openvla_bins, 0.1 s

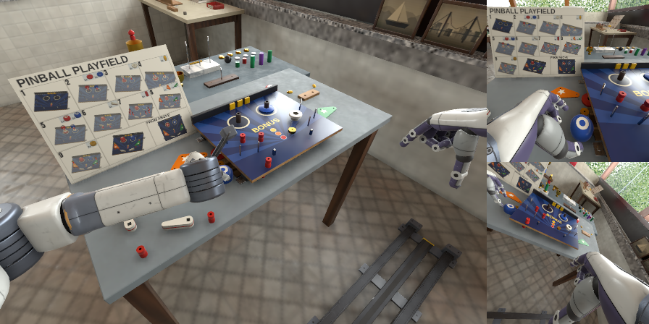R 362 -3 470, 0 72 70, -32 -66 68, 72, tips 15 -12 123, 15 106 123, 6 43 75, -10 40 66, -21 39 59. L -79 24 656, 36 26 90, 79 43 -44, 45, tips 15 -6 124, 15 -88 126, 6 -44 74, -10 -40 66, -21 -39 60. Base. Head -13 44. Camera 1332, 0 -72 -70

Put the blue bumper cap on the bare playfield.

128 128 128 128 128 128 191 128 128 128 128 128 128 128 128 128 128 128 128 128 128 128 129 129 133 128 128 128 118 128 128 128 128 128 128 128 128 128 128 128 128 128 128 128 128 128 128 128 128
